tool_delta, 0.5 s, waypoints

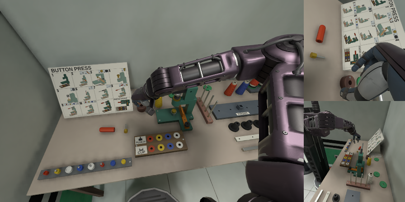R -39 397 321, 12 99 13, -88 4 48, 21, tips 13 16 104, 13 63 105, 6 36 62, -9 33 56, -18 33 50. Base. Camera 601, 0 75 67, 100 0 0

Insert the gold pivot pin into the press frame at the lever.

R587583602491490429500t500500500m500501499r500500500l500500500 B500500500
